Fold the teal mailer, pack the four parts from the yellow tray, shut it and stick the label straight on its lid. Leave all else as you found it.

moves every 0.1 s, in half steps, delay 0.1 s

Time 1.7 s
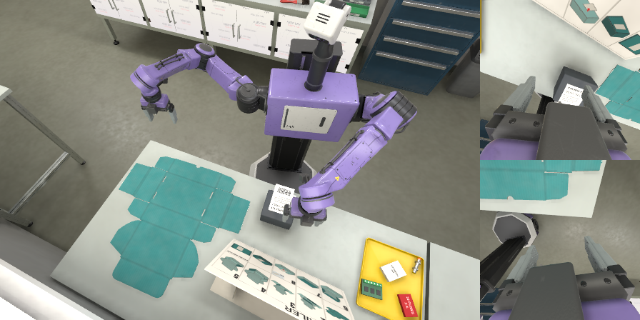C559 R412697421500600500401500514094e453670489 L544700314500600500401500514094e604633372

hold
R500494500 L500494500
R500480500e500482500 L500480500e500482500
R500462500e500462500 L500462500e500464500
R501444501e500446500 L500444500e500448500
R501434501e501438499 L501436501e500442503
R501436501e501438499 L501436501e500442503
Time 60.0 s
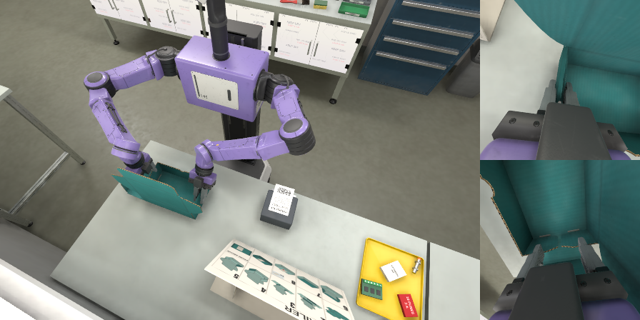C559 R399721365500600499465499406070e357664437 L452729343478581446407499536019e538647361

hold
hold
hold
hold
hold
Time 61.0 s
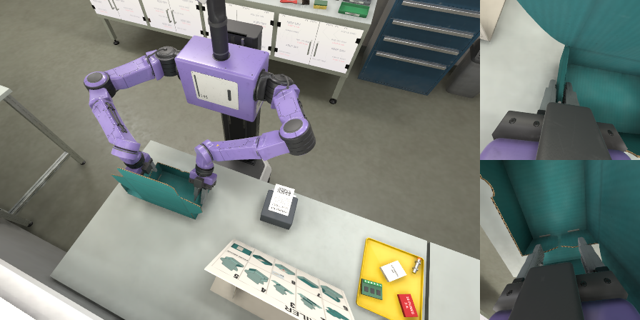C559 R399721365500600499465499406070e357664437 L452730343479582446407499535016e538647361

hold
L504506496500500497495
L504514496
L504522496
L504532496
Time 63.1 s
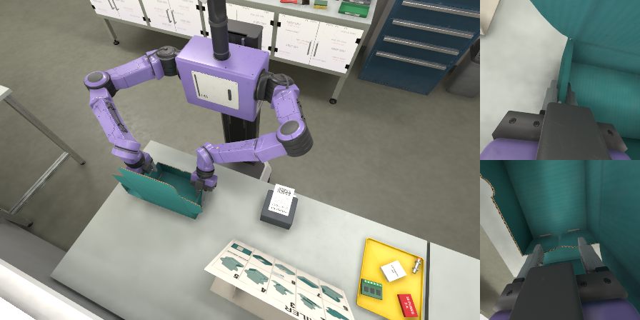C559 R399721365500600500465499406069e357664437 L453734343480582446406500534014e535648360

R497480500501504496500 L500514497500502500500
R493464502502514489500 L500512497
R489452504502526483460 Le503512497
R483456507504536477500 L500512497500502500500
R476464509504540474500
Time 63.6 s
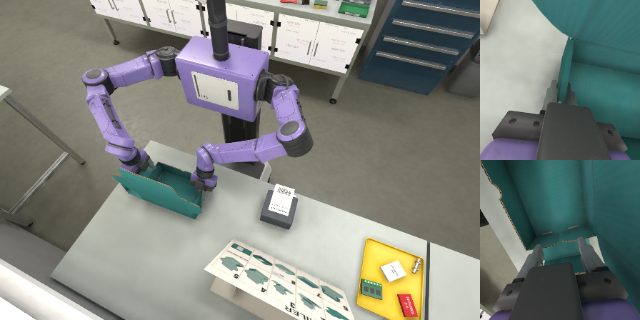C559 R398715366507600500454504411040e355661440 L453734343480582447406500535013e536649360

R471472509505542473500
R467476511504542474500e478506542
R465480512504542474500
R465482512505540473500 L498512496
R462482512505540473500
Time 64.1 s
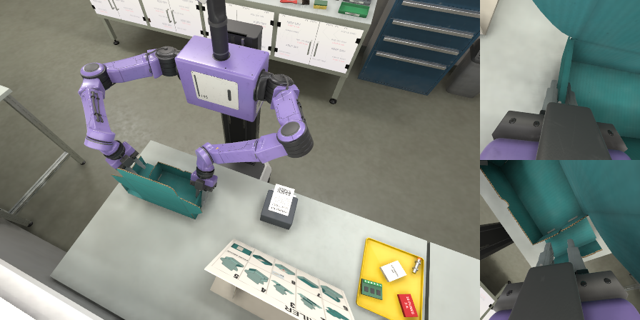C559 R392710369526597498433517428030e351661449 L453734343480582447406500535013e536649360

R461482511505540473540
R462484509504542474540
R465488509504542474540
R465494509504542474525
R466500508504540474500
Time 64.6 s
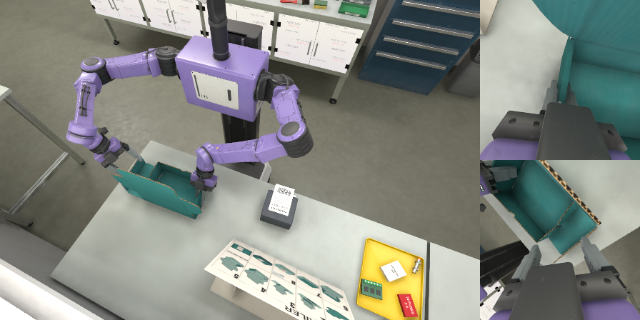C559 R385706371541591491419532451094e347662458 L453734343480582447406500535013e536649360

R466506508504540471500
R466512505504540471500
R466514505504542471500
R468514503504542474500
R469514505504542474500
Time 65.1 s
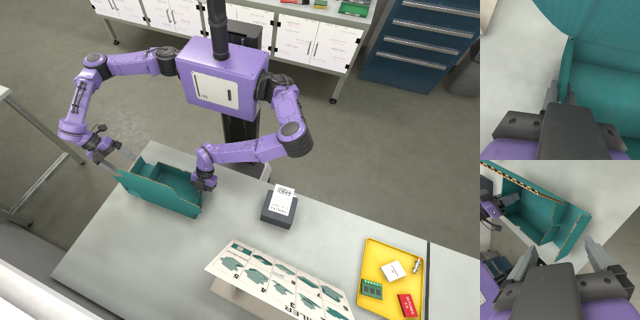C559 R378708373554582480416549476094e346664468 L453734343480582447406500535013e536649360

R468516506504540474500
R468516506504540474500e496516544
R472518505504542474500e501516544
R480522504505542473500e503518545
R493528505505542473500
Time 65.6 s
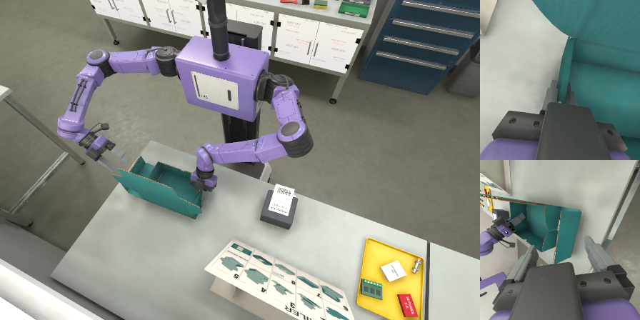C559 R373711374559573467422563498094e345666475 L453734343480582447406500535013e536649360

R509538505503540473500
R523548501504540474500
R544564483503534479500
R562576464502524483500
R567578455501514490500
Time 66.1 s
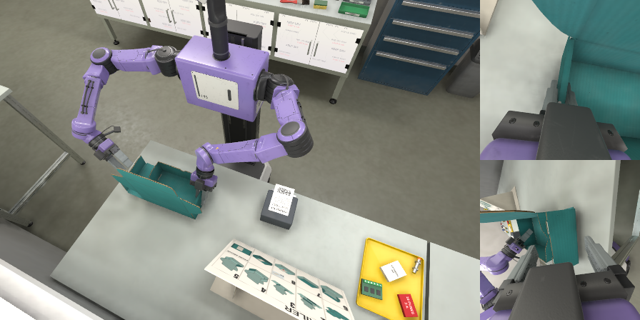C559 R378721373561563452438576521094e345670482 L453734343480582447406500535013e536649360

R561566455
R546534466
R531502477
R522476485499502501500
R518462489
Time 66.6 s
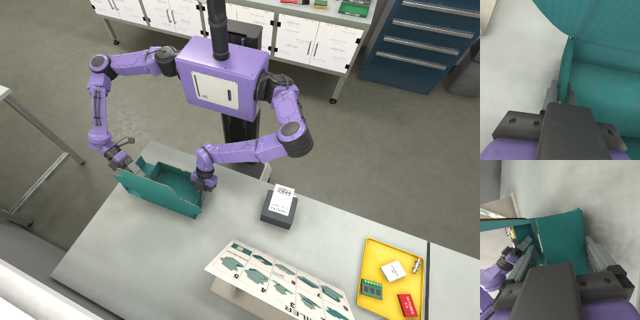C559 R387727367560562450440577522094e345672475 L453734343480583447407500536013e536649360

R521458489497504500500
R522458490496504502500
R523462489496506502500
R526466489496506502500
R528470487496506502500
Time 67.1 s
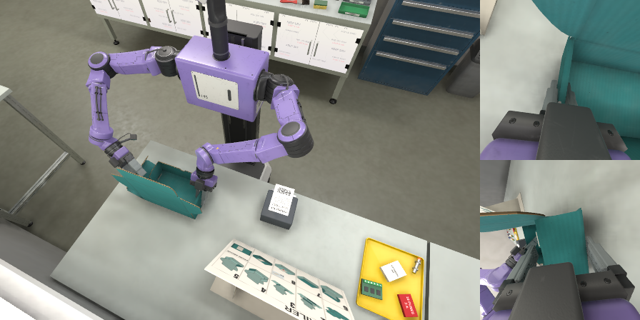C559 R391719366558562447440576523094e345670476 L453734343480583447407500536013e536649360

R530476487496504502500
R532486485497504500500 L500512494497498500500
R535496485
R530502487499502499500e502508486
R523504489
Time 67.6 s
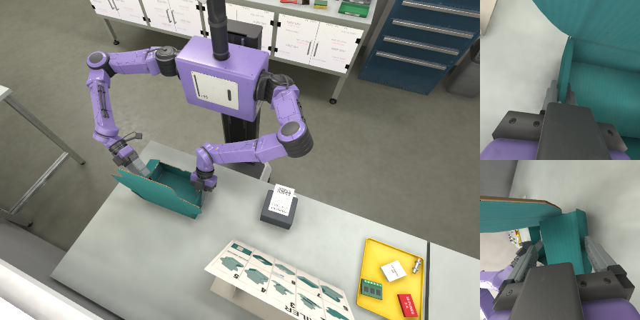C559 R397716363556561444439576523094e345668474 L452734343480583447407500536013e536649360

hold
R507504495
hold
R503502497499500499470
hold
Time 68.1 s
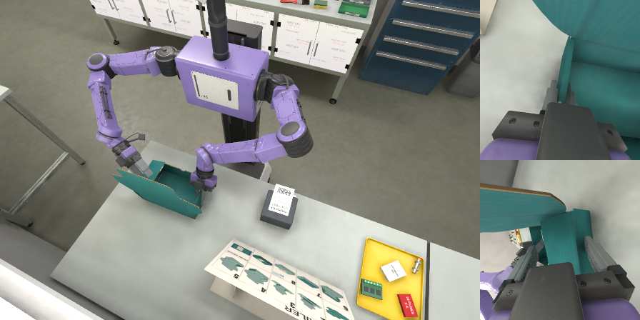C559 R400716363555561443440576523093e345669473 L453734343480583447407500536013e536649360

hold
hold
R500502497501502501496
R503508497504504517500
R505512497505506531500
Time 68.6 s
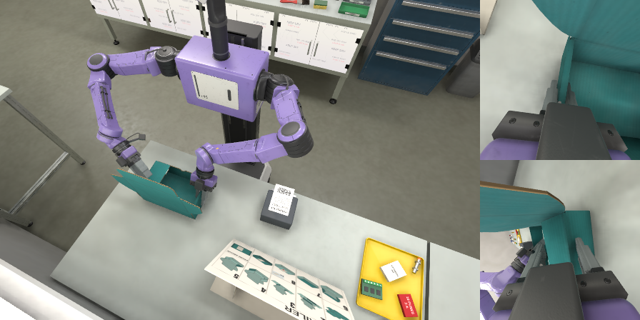C559 R400716363554562443438575523060e345669473 L452734343480583448406500535013e536649360

R507514495507508544500
R508514494506510548500
R509514492506510551500
R509518492506510551500
R507522493506508551500
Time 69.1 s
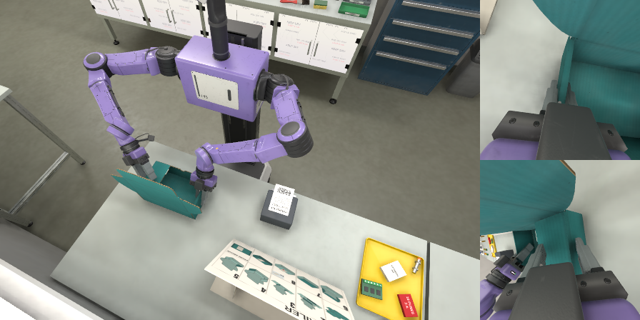C559 R402719362528577443419551530060e346663465 L452734343480583447406500535013e536649360

R504524496505508552495
R498526496505506552500e517486435
R497528497503506554488e518488438
R496528499503504554500e523490432
R493526499503504551480
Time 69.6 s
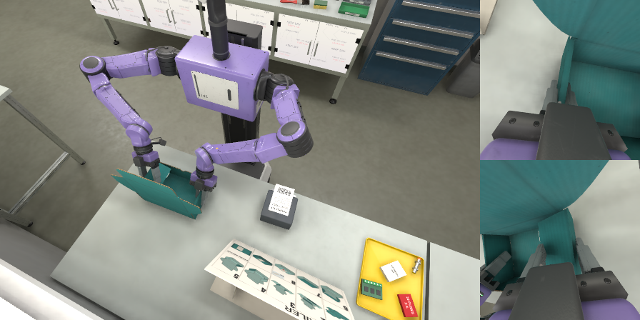C559 R402724362497584445408519534049e349660453 L452734343480583447406500535013e536649360

R492522501502502540500
R493524502503500527490
R490524502
R493526502502500507490 L497510497
R490520502500500503492
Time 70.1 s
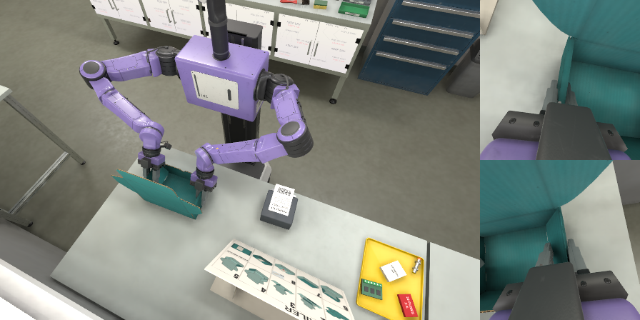C559 R399727363480582446406500535027e351659447 L453734343481583447406500535013e536649360

R493520502501500501490
R490522502
R489522504
R490520502503502500500
hold
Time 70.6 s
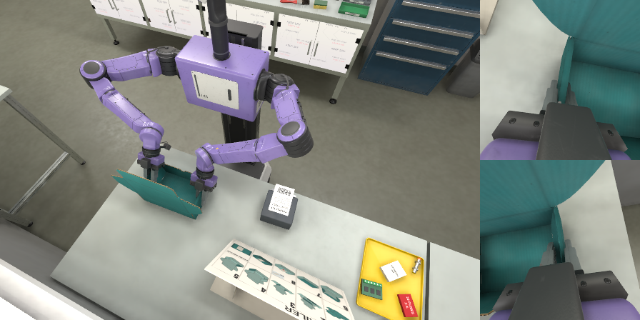C559 R399728363480581445406501535020e351660448 L453734343480583447406500535013e536649360

R493516502
hold
hold
hold
hold
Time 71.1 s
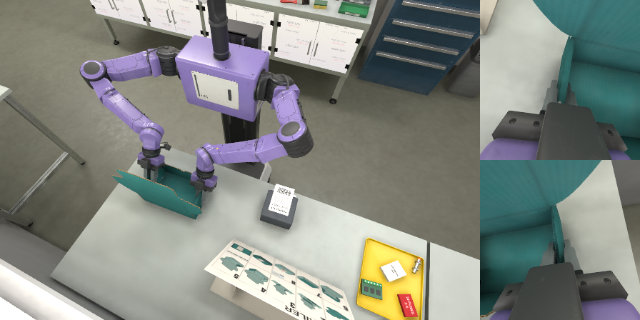C559 R399729363480581445406501535019e351660448 L453734343480583447406500535013e536649360

hold
hold
hold
hold
hold
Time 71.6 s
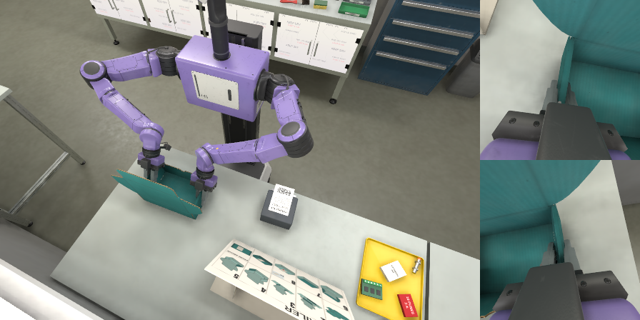C559 R398729363480581445406501535018e351660448 L453734343480583447406500535013e536649360

hold
hold
R494508500503500500495
hold
R494508500501500501495
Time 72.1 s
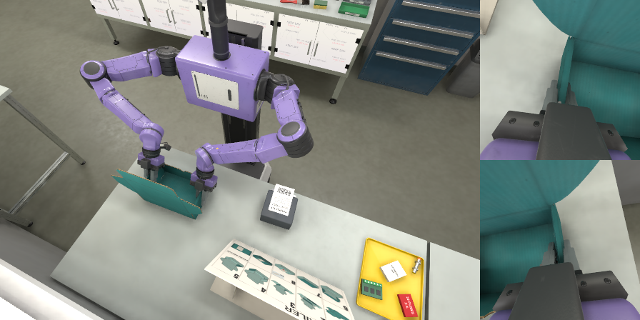C559 R398730363481582446406501535017e351660449 L453734343481583447406500535013e536649360

R494512500
R494520500501500501505
R494530500
R494538500503500503505
R494546500
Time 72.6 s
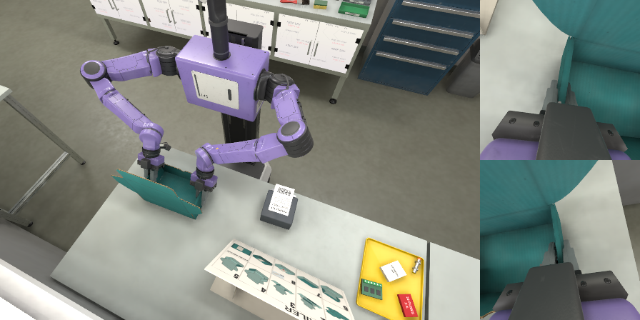C559 R398730363480581445406501535016e351660448 L453734343481583448406500535013e536649360

R496548499
R496546499
R496542499
R497540497501500499500
R496538496497500500500
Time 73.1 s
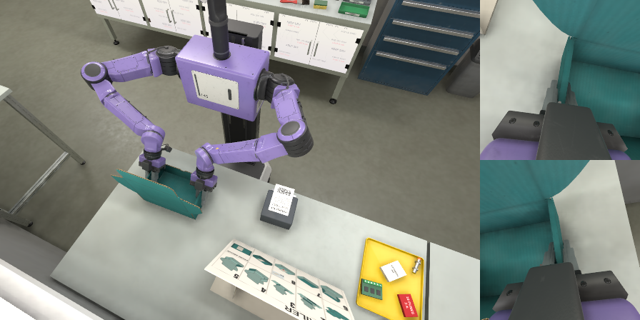C559 R398734364479582447407500536015e351661447 L453734343480583448406500535013e536649360

R496534496493500502500
R495532493489498504505
R495532493488498505500
hold
R495530493488498505500
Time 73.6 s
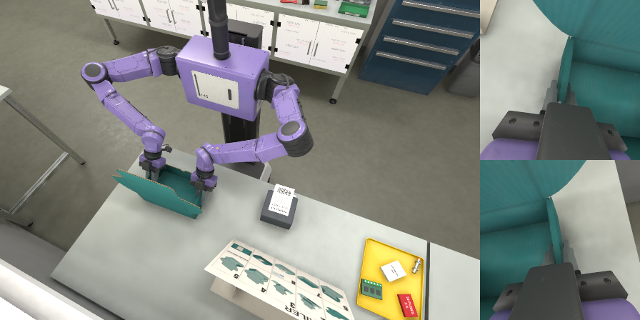C559 R398734364479581446407500536014e351661447 L453734343481583448406500535013e536649360

R497530495489498504505
hold
hold
hold
R499518499499496501490e499518504 L498508496
R500504500504496498500e498506506 L498500496
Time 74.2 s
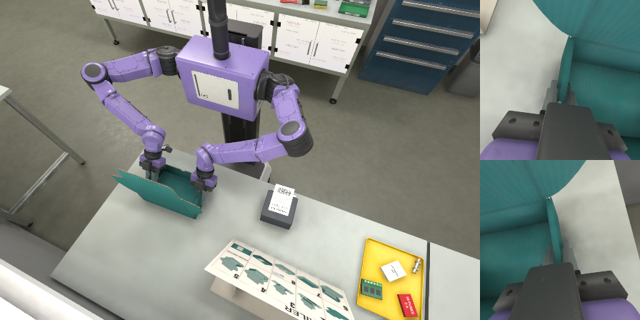C559 R398734364479581445407500536013e351662447 L453734343481583448406500535013e536649360

R501484501 L500484497
R503464497 L502464494496498502500
R516448479501496499500 L514448481497496500500
R530446457503492500500 L532446467499494501500
R544462432503490500500 L548462446499490501500e556494509
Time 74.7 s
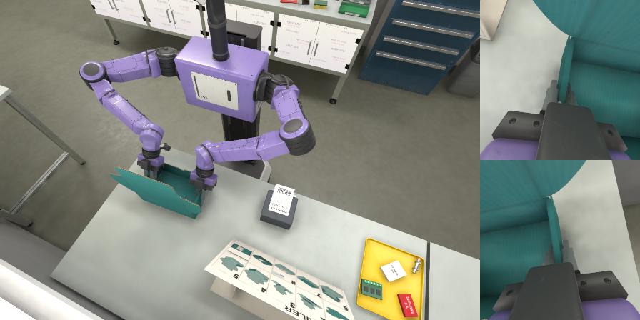C559 R399727361480581445406500534013e352659446 L455728341481582446406500534013e540645361

R553482416503488500500 L557482433500488500500
R552494415501490499500 L557494433500490500500
R547498426500490500500e537508440 L549498442499490499500
R536498444499492499500e531508456 L538498457497492500500
R527500460499494499500e524508467 L528498469497494500500
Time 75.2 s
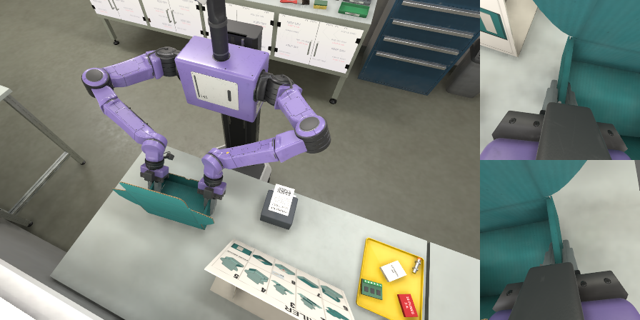C559 R409725346484582445404500528013e360658433 L465725329484582446404500528013e550646363

L517500481
R509500487
hold
hold
R501500501
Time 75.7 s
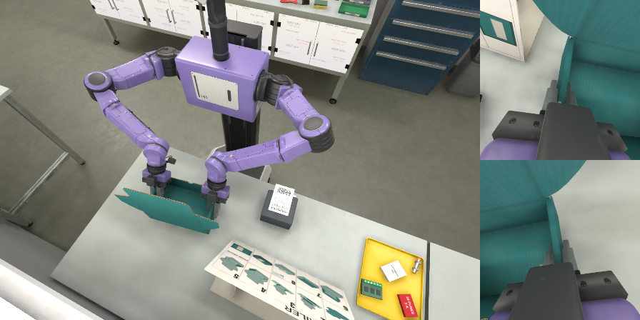C559 R411725342485582444404500526013e362658431 L467725326485582445404500527013e552646363

hold
B500500498
B501500492
B501500482
B502500472
R497500503 L494500500 B502500462
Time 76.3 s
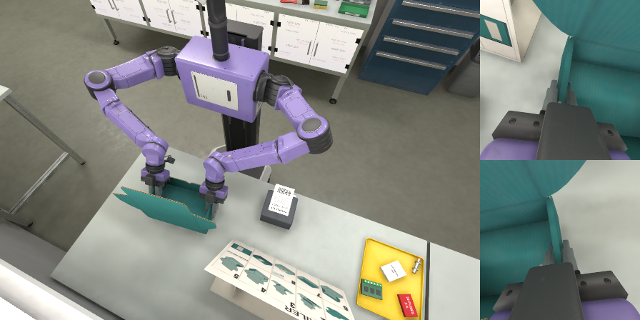C559 R406725344483582445405500530013e360658436 L462725327483582445405500530013e547647360

R497500503 B503500454
B503500447
B504500440
R500500503 B505500434
B505500429
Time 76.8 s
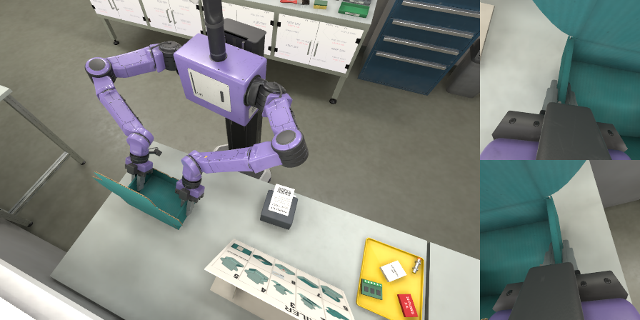C559 R382725360472582449412500548013e355658460 L434725331472582450412500548013e522646347

L497500500 B505500424
R500500503 B505500421
L499498501 B505500419
B505500418
B506500418
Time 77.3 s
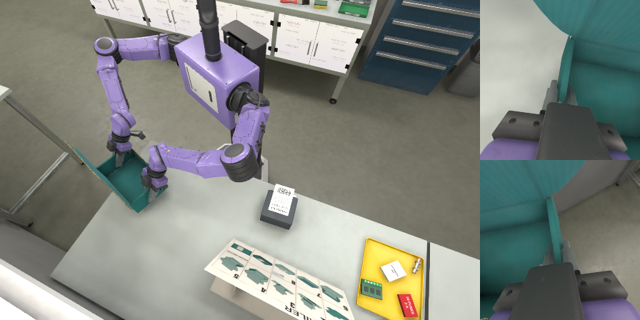C559 R356725387460582458428500569013e355658488 L398726346460582459428500569013e491646339

B506500420
B505500422
B505500426
B505500431
B504500436
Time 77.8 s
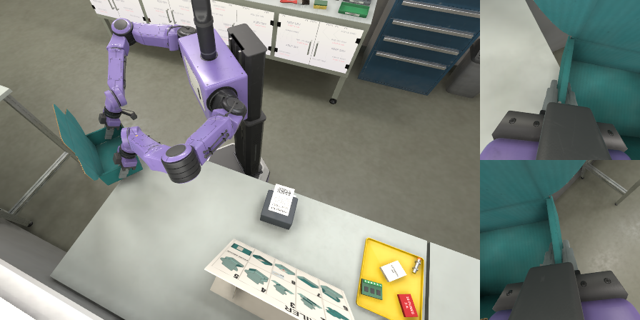C559 R335725429449582473453500588013e367658527 L362725377449582473453500588013e444646341

B504500443
B504500451
R503498497 L501500499 B503500459
B502500467
B501500477
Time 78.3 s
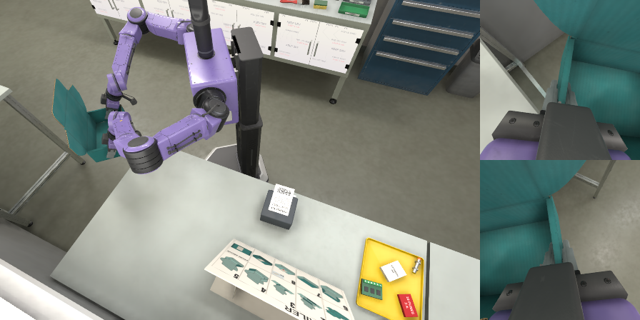C559 R329725456445582483471500596013e378658545 L345726399445582483471500596013e421646348

R503498497 L501498499 B501500487
R501498496 L501498496 B499500495
B492500498
L501500499 B481500497
R506496500 B469500495
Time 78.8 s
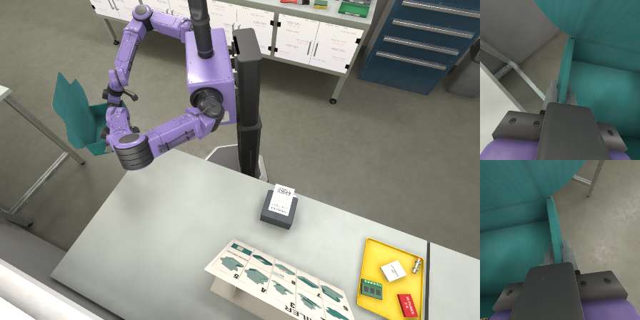C559 R330726461445582485474500597013e384658548 L344726404445582486474500597013e421646350

B458500492
B449500490
B442500488
B437501486
B435501485
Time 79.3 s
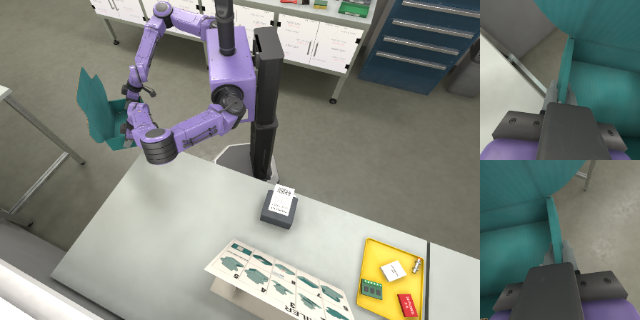C559 R356725470444582487478500597013e415658555 L369726412444582487478500598013e444646356

B435501486
B437500487
B442500487
B449500488
B458500489
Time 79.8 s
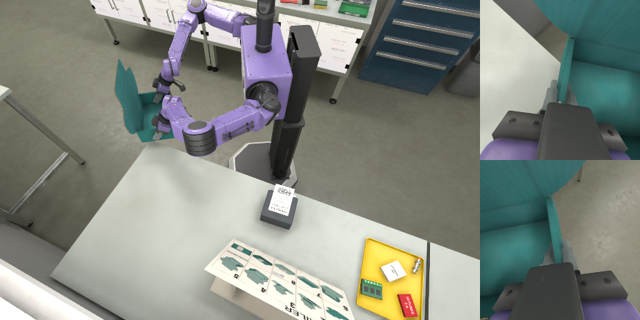C559 R390725480443581490483500599013e452658562 L400725422443582490483500599013e471646361

B468500492
B480500495
B491500499
B499500506
B501500515
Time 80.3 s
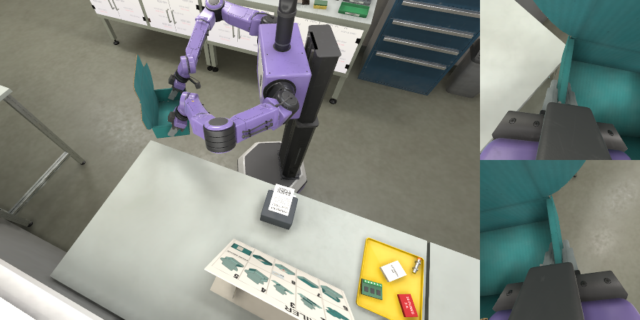C559 R403725483443581491485500599013e463658563 L411725425443582491485500599013e480646362

B501500527
R504498496 L503498497 B500500538
B500500548
L501498496500498500500 B500500557
R500500497 B500500564
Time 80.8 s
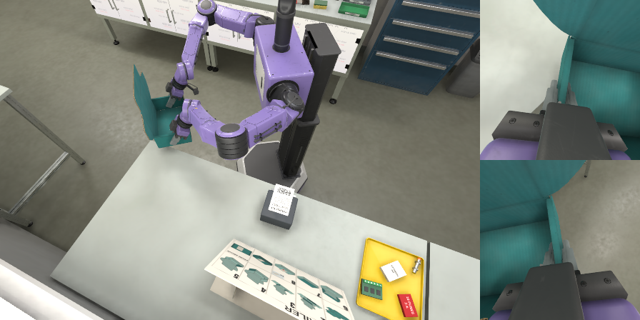C559 R402725464445582484472500596013e449658549 L418725407445582484472500596013e497646353

B500500570
R503498497500498500500 B500500574
B500500577
L501500499 B500500579
B500500579
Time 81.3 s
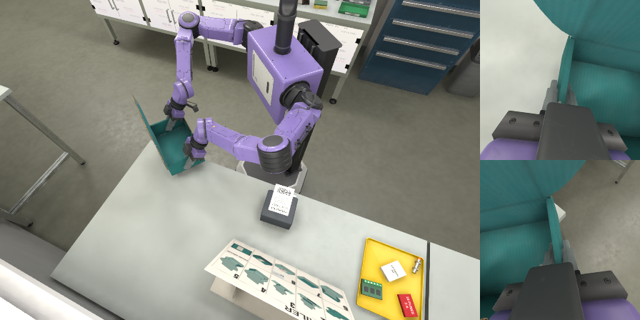C559 R408725429450582471449500586013e435658526 L437725378451582471449500586013e524646345

B500500578
B500500574
B500500569
B500500563
B500500555
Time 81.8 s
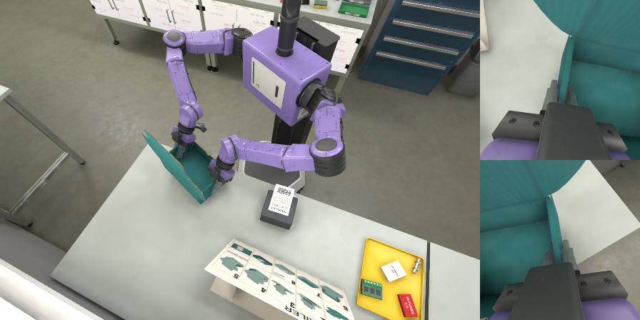C559 R427725388462582457425500567013e423658486 L471726348462582458426500567013e566646344

R500500503 L499498501 B500500546
L497498503 B500500536
B500500526
B500500515
R497500503500500500500 L496500502
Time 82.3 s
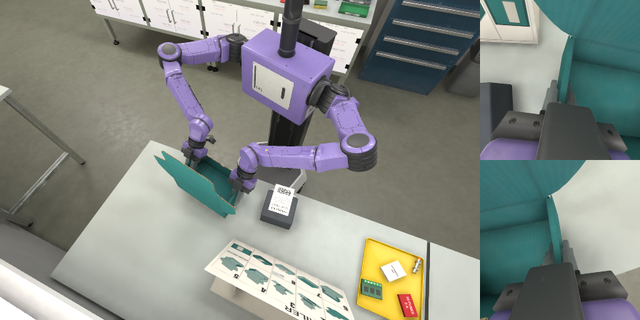C559 R440725372468582452417500555013e422658471 L489725339469582452417500555013e581646348

hold
hold
hold
hold
R500510503 L499510501500500500500
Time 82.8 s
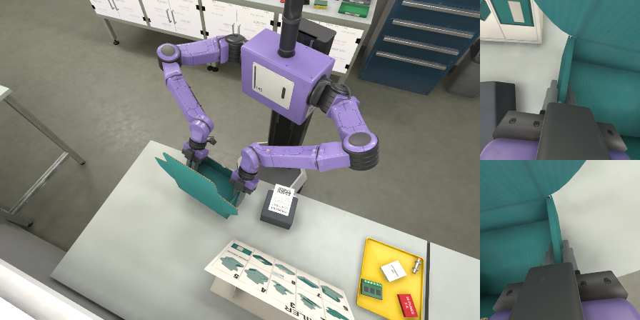C559 R440725372468582452417500555013e422658471 L489726339469582452417500555013e581646348

R500522506 L497522503
R500534506500500500500 L496534504
R500538503 L497540503
R501534501 L499536501
R501528501500500500500 L500528500499500501500
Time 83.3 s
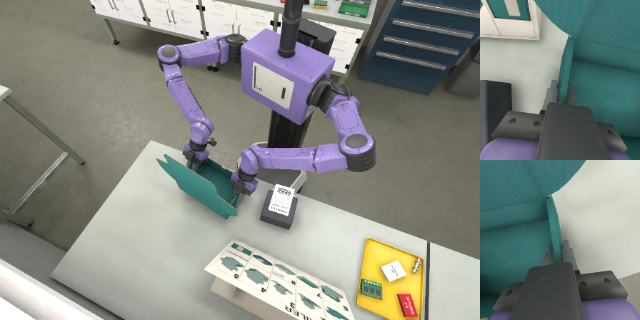C559 R440731373468582452417500555013e422660470 L488731340469582453417500555013e578649347

R501520501 L500520500
R501514501 L500512500
L500506500
hold
L500504500
